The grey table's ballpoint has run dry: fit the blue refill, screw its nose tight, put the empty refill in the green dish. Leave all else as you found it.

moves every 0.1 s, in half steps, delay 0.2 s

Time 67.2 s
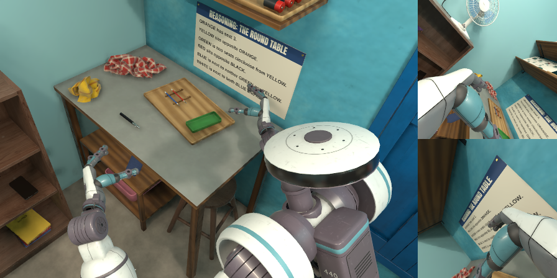C546 R558726529421508561556471577119t521486652i530630654m506630655e677793446 L447719429559510580581501441119t521513652i530370654m506370654e487794303

hold
R500496500e488508489 L500496500
R500490500e464524465 L500488500e492482488
R500480500e444528446 L500480500e489468476
R499470498e439520441 L499470498e489458476
R499460498e437506443 L499460498e490450480
R500454500e437496450 L500454500e488444481
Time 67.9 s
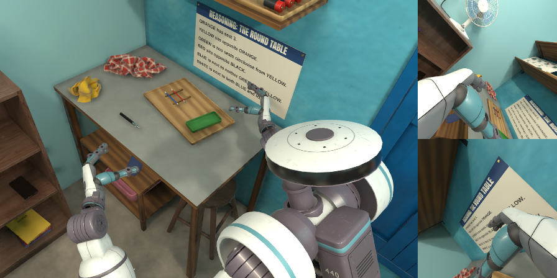C546 R558723529421509561556471577119t521486652i530630654m506630655e671797440 L447716429559510580580501441119t521513652i530370654m506370654e486791301

R502446501e433490457 L500446500e484442482
R500444500501500502500e438486466 L500444500501500502500e485442486
R500450500e452478471 L500450500e490448488
R500456500e461474474 L500456500e495452491
R500458500e463472475 L502456499e497452490
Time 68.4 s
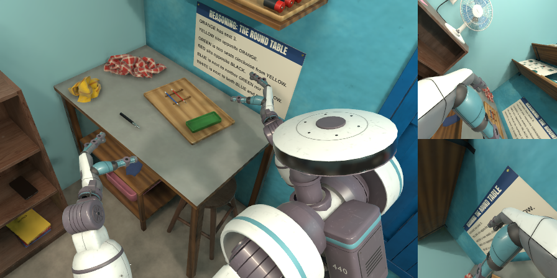C546 R558709529421508560556471577119t521486652i530630654m506630655e654795429 L447703429559510580580502441119t521513652i530370654m506370654e482776296

R500454500e464470477 L502454499e495452491
R500454500e464468477 L500454500e496450493
R499456498e468466476 L500456500e498452492
R500454500e468464478 L500454500e498450492
R502452499e467462479 L500452500502500499500e498448492
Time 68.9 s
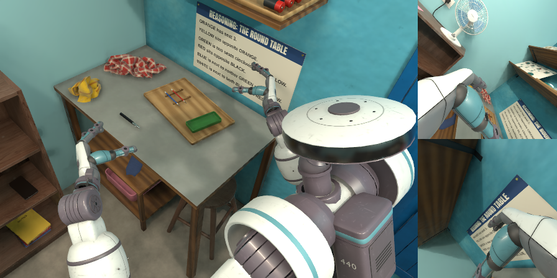C546 R558698529421508561556471577119t521486652i530630654m506630655e644787423 L447692429559510580580502441119t521513652i530370654m506370654e481763294

R502454499e470460477 L500454500e500450494
R500456500e472460475 L500456500e500450494
R498454501502500501500e470458476 L500452500e500448494
R500452500e468456476 L500452500e500446494
R502454499e470456476 L499454498e502448493
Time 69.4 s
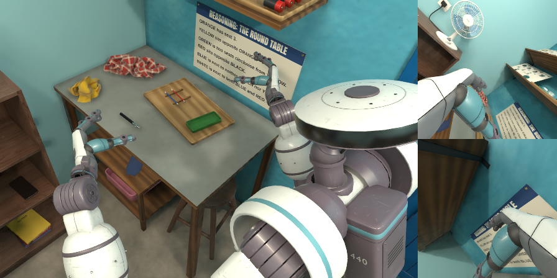C546 R558685529421507561556471577119t521486652i530630654m506630655e636777418 L447678429559509580580502441119t521513652i530370654m506370654e480750293

R502456499e470454477 L499456498e502448493
R499458498e472454475 L500458500e504450493
R499458498e472452475 L500458500501500502500e505448494
R500458500e471450473 L500458500e507448494
R500460500e468450470 L500460500e506446492
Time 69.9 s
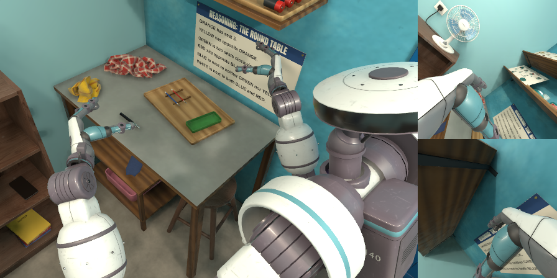C546 R558673529421506561556470577119t521486652i530630654m506630655e629765411 L447666429559509580580503441119t521513652i530370654m506370654e481736291

R500462500e463448467 L499460498e506446492
R500468500e464448465 L499468498e510450491
R500478500498500499500e472450460 L498480501498498499500e514454490
Re472462462 Le512466490
R498502501498500499500e471480471 L499502502498500499500
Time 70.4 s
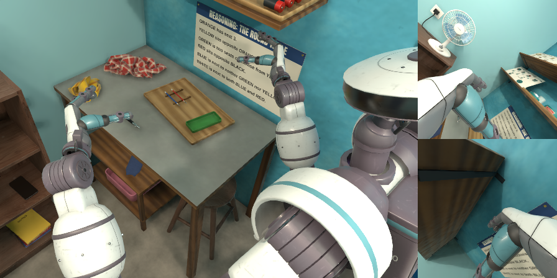C546 R558663529421506561556470577119t521486652i530630654m506630655e620752403 L447656429559509580580503440119t521513652i530370654m506370654e483723289

R499514502e478496483 L499512502
R499500502e487500498 L498498501
Re495498504
hold
hold
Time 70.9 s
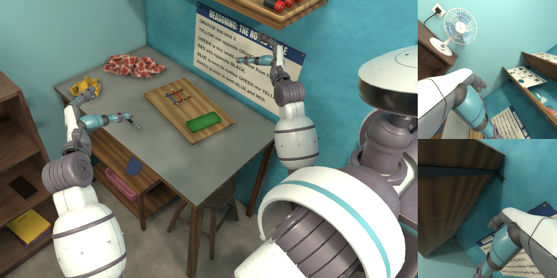C546 R558664530421508560556471578119t521486652i530630654m506630655e615747397 L447657429559509580580501441119t521513652i530370654m506370654e485719288

Ri499500500m500498500
Ri497500500m500476498
Ri494500500m500446482
Ri493500499m502433454 L500498500
Rm503451448
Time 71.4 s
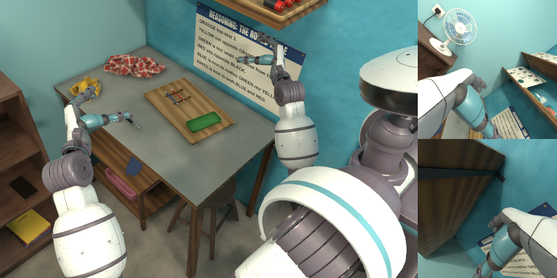C546 R558664530421508560556471578116t521486652i528629654m506616654e615747397 L447657429559510580580501441119t521513652i530370654m506370654e485718288

Rm502478462
hold
Rm500498492
Rm500500494
Li499500500m500502500
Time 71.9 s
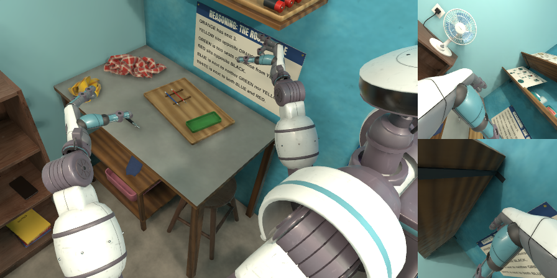C546 R558664529421508560556471577083t521486652i522626654m508554598e615747397 L447657429559510580580501441119t521513652i530370654m506370654e485718288

Li497500500m500524498
Li494500500m500554482
Li493500499m502567454
Lm503549448
Lm502522462
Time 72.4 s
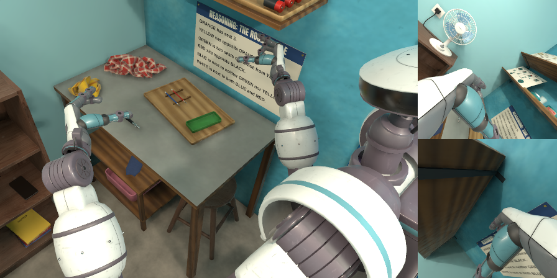C546 R558663530421508560556471577084t521486652i522625654m508555593e615747397 L447657429559510580580501441102t521514652i526371653m506411645e485718288

hold
Lm500502492
Lm500500494
B500501499
B501503497
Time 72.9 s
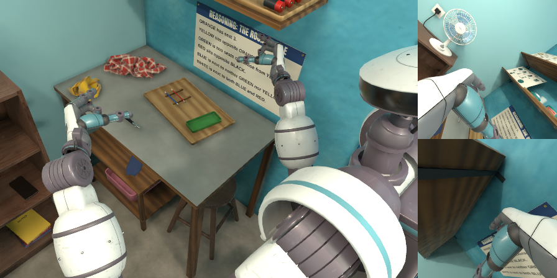C546 R558663530421508560556471577084t521486652i522625654m508555593e615747397 L447657429559510580580501441083t521514652i522375654m508446597e485718288

B503506494
B505510490
B506513487
R496500499 B507516484
B509519481
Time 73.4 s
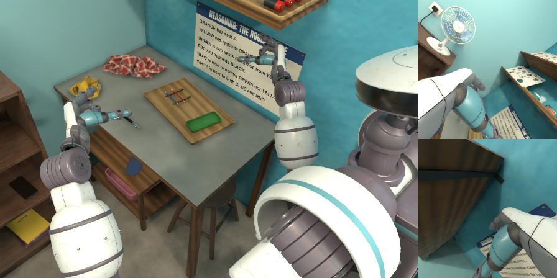C546 R559663530422508562558471576084t521486652i522625654m508555593e614747396 L446656432561510579579502439083t521514652i522375654m508446593e481718289

B510522478
B512524476
B513527473
B514529470
B515531468
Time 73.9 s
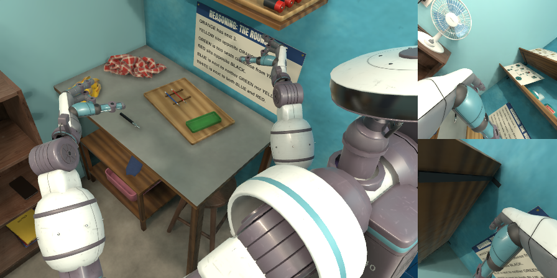C546 R561663529427508568564471572084t521486652i522625654m508555593e606747392 L441657440567510574574502433083t521514652i522375654m508446593e466718295

B516533467
B517535465
B517537463
B518538462
B519539461
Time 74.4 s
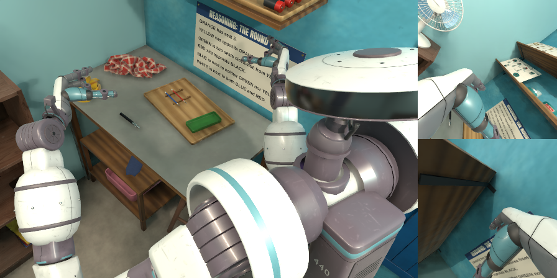C546 R565663528435508575571471564084t521486652i522625654m508555593e593747387 L436656453574510566566502425083t521514652i522375654m508446593e443718307

B519539460
B519539459
B520540459
B520540460
B519540460
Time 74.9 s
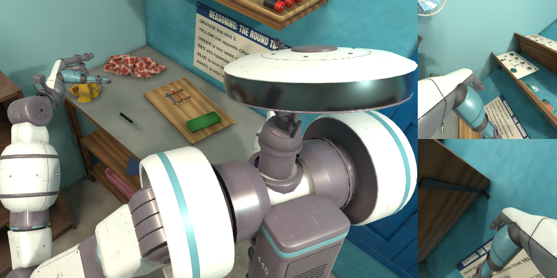C546 R569663526448508585580471552084t521486652i522625654m508555593e577747382 L430657472584510553554502416083t521514652i522375654m508446593e417718325

B519539460
B519538461
B518537462
B517536464
B516534465
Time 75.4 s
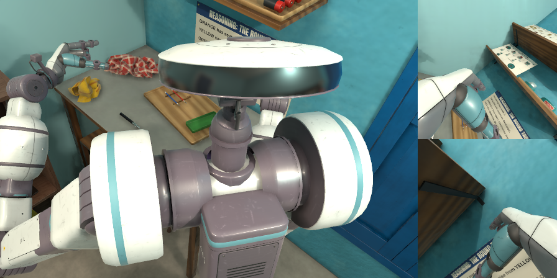C546 R573663523461508592587471540084t521486652i522625654m508555593e560747380 L427657491591509541541502409083t521514652i522375654m508446593e393718347

B516533467
B515531469
B514529471
B512526474
B511523476
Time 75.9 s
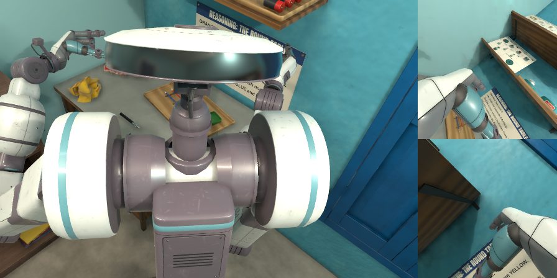C546 R576663521472508596591471529084t521486652i522625654m508555593e545747380 L427657506595509529529501404083t521514652i522375654m508446593e375718369

B510520479
B508518482
B506515485
B505512488
B504509492
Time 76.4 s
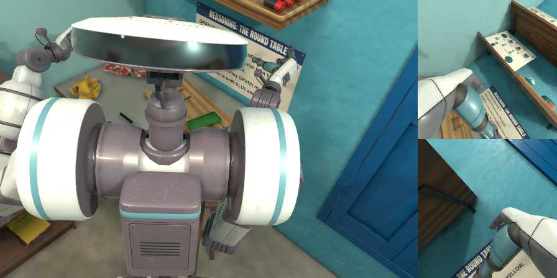C546 R578663519480508598593471522084t521486652i522625654m508555593e535747382 L429657517597510522522501402083t521514652i522375654m508446593e365718384

B503505495
B501502497
B499503495
B497508489
B495513480
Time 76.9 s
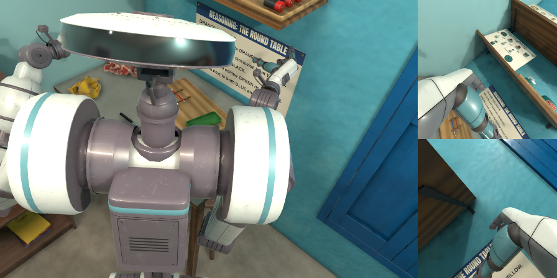C546 R579663519482508598594471519084t521486652i522625654m508555593e532747382 L429657520598510519519501402083t521514652i522375654m508446593e362718390

B494519471
B492524464
B491528457
B490531451
B489534447
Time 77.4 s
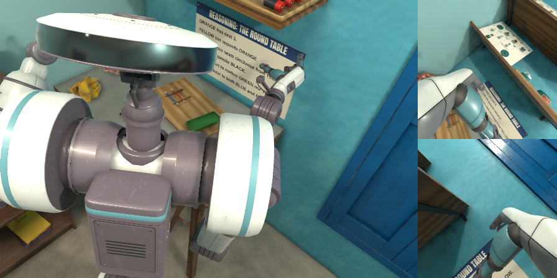C546 R585663506492508599595471510084t521486652i522625654m508555593e526747376 L437657521599510510510501400083t521514652i522375654m508446593e357718397

B488537444
B488538442
B488539441
B488538442
B488536444
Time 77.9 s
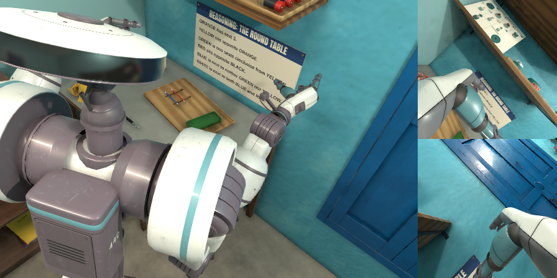C546 R594663479512508599595471491084t521486652i522625654m508555593e511747364 L452656524599509490489502401083t521514652i522375654m508446593e350718418

B489534447
B490532451
B491528457
B492523463
B493519471
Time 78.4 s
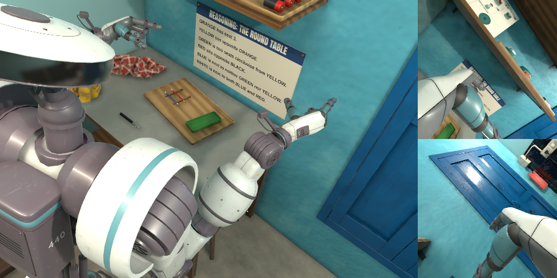C546 R598663451531508595592471473084t521486652i522625654m508555593e494747354 L467656523595509471470502405083t521514652i522375654m508446593e346718439

B495514479
B497508487
hold
hold
B500501499
